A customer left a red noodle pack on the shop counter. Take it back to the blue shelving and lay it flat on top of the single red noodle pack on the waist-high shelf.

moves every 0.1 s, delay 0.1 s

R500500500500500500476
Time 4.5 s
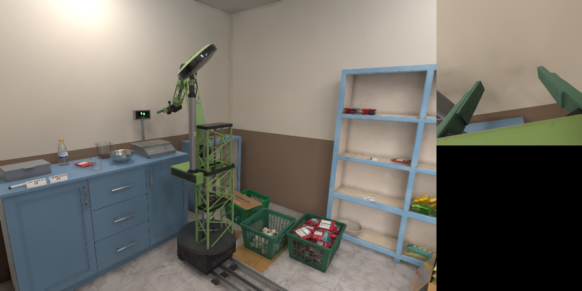C511 R353547898428525564566497575104e439452783

R500501498501499498500
R500504494503497496500
R501508488506494492500
R501512481509491486500
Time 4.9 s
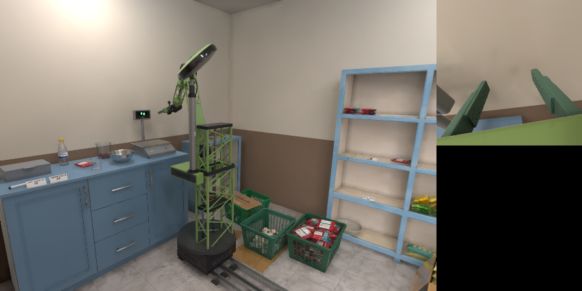C511 R353548896427526563563492577080e439452783

R502516473513486481500
R502520467517482478500
R502523465519480476500
R500522463520478476500
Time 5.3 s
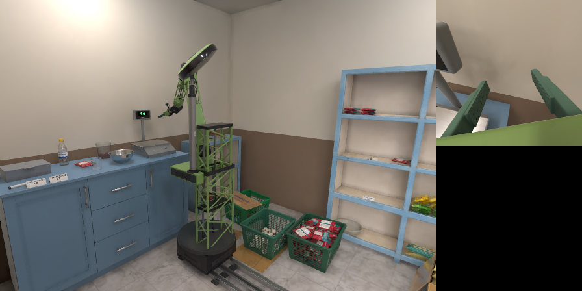C511 R353555884423536553539460583080e441451780

R500521464520477477500
R500521466520476478500
R500520467521475479500
R500519468521475481500
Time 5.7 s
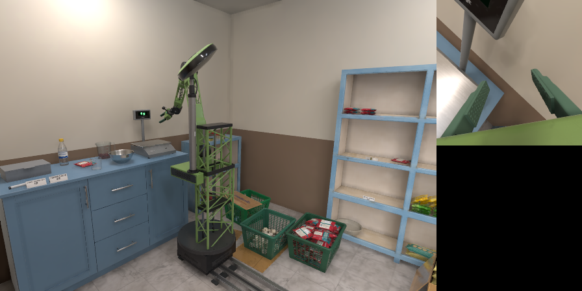C511 R353564869422548539493430571080e442449776

R499518469521474482500
R497517470521474483500
R497516471521473484500
R498515473521472484500
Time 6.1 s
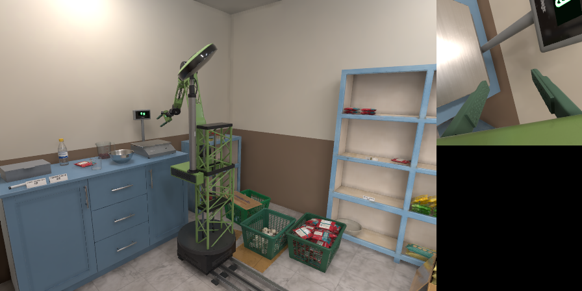C511 R353571857423557528456420541080e442449774

R498514475521472485500
R496513476521472487500
R495513477520471488500
R495512479520471488500
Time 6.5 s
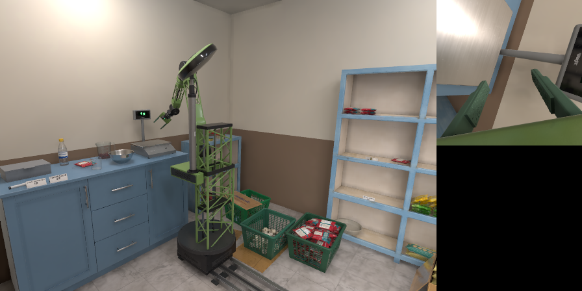C511 R351578845428567516431429485080e440449772

R494511481521470489500
R493510482521470490500
R492509484520470491500
R490508486520469492500
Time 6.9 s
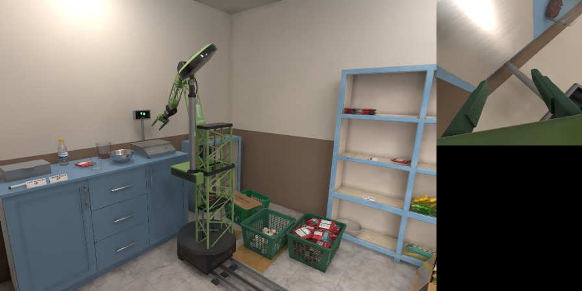C511 R348582837434575507439452437080e437449771

R489507487520469492500
R488507488520469493500
R488506489519471494500
R488505492517474495500
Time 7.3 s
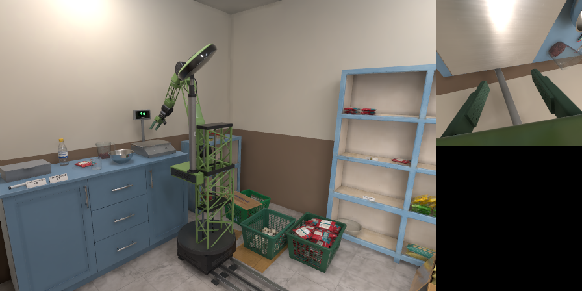C511 R344585832440580502468478408080e433450771

R489503494513480496500
R493501497508487497500
R497501498504493498500
R499500499
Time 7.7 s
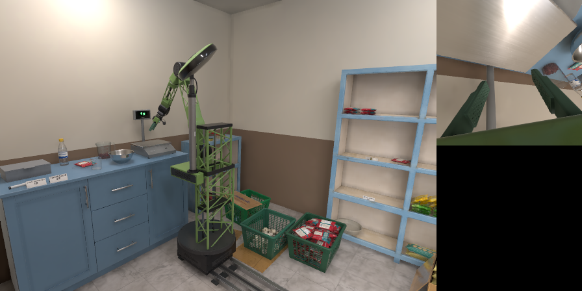C511 R340586830446584501498499400080e430450771

hold
R500499500500500501500
hold
R500500500500500500500
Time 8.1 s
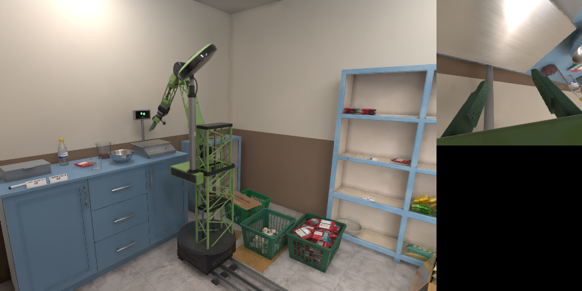C511 R340586829445584500499500400080e429450771

hold
hold
B500500504
B500500516
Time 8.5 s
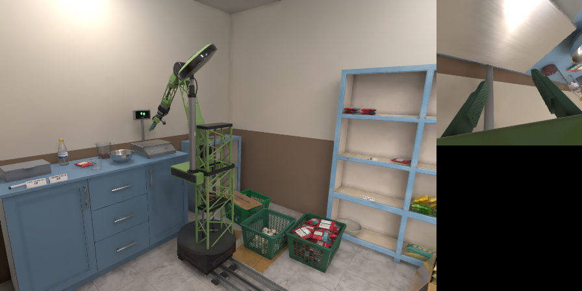C511 R340586829446584500499500400080e429450771

B500500532
B500500547
B500500558
B500500567
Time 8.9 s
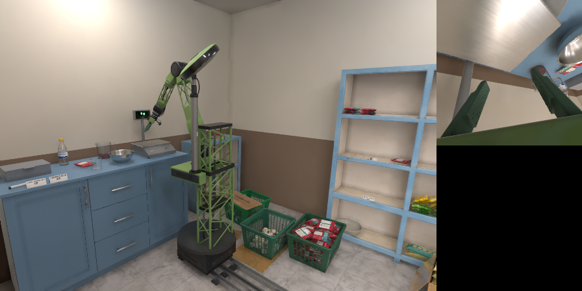C511 R329586814446584495510500400080e425450766

B500500572
B500500572
B500500568
B500500562
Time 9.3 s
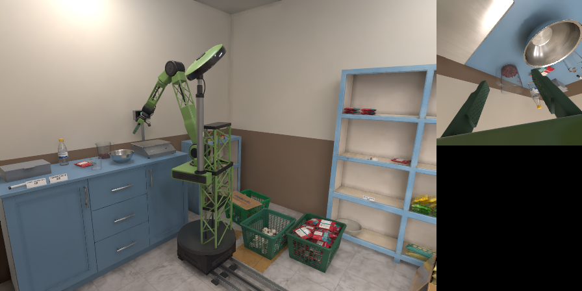C511 R313587784448584485528500404080e416450754

B500500551
B500500538
B500500522
hold
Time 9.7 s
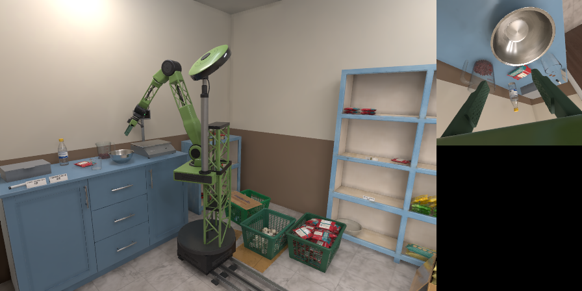C511 R305587758451584477542500409080e412450743

hold
hold
hold
hold
R494502499500499500500
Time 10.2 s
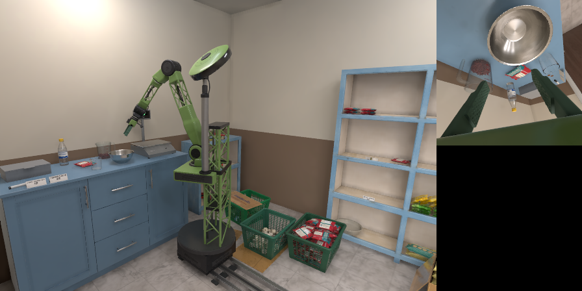C511 R305586755451584476544500410080e411450742

R486505496500498500500
R473510492500495500500
R463513489500493500500
R452519485500492500500
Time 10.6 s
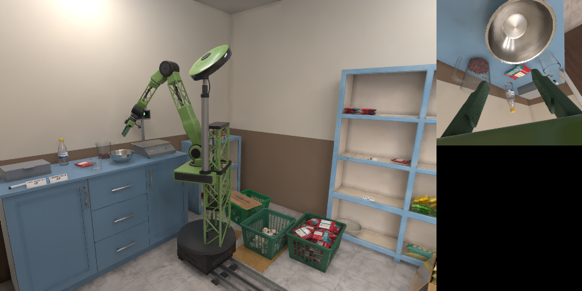C511 R299588754452584474547500412080e405453743

R447523480500491500500
R445526477500490500500
R447527476500490500500
R449529473501490500500
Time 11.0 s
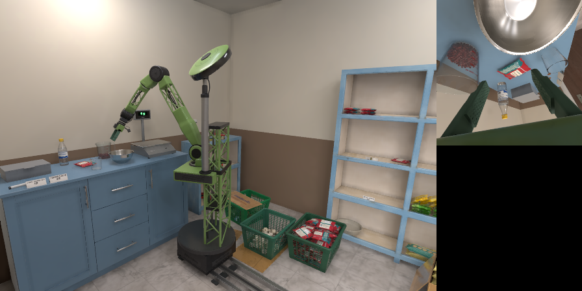C511 R277598746456584469558500419080e384463744

R451530472500490500500
R457528473500491500500
R466525477500493501500
R477517483500495501500
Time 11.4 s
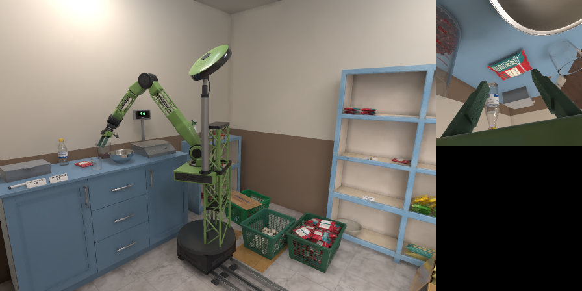C511 R259609736462585464568499427080e363476742

R486511490
R493504495500499500500
hold
hold
